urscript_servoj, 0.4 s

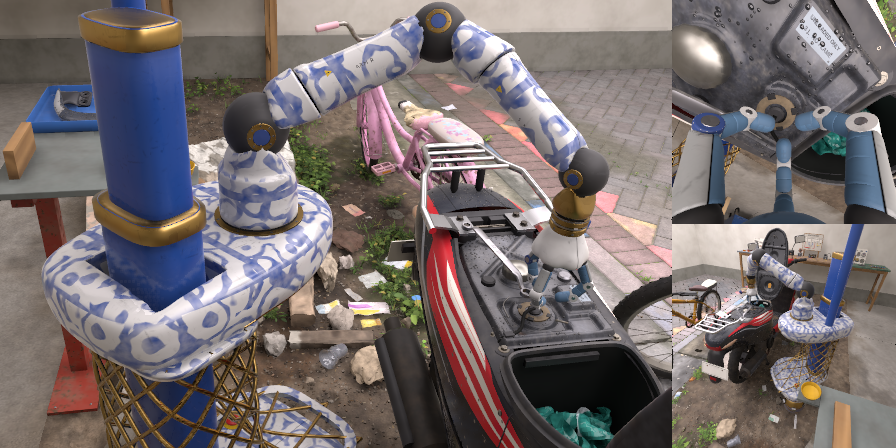R joints 35 59 -44 86 48 59 25, 309 -456 33, 3 7 -100, -49 -87 -7, 27, tips 0 -20 132, 19 11 132, -19 11 133. Torso joints 479. Base. Camera -671 -775 705, 68 55 -49, 64 -76 3
servoj([0.6131, 1.0270, -0.7667, 1.5040, 0.8441, 1.0229, 0.4365])
rq_move(207)
set_thumb([0.000, -0.020, 0.132])
set_index([0.019, 0.011, 0.132])
set_middle([-0.019, 0.011, 0.133])
set_torso([0.479])
set_base([0.000, 0.000, 0.0000])

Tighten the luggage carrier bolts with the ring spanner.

servoj([0.5922, 0.9847, -0.7862, 1.5164, 0.8183, 1.0491, 0.4540])
rq_move(201)
set_thumb([0.000, -0.023, 0.132])
set_index([0.020, 0.011, 0.132])
set_middle([-0.020, 0.012, 0.133])
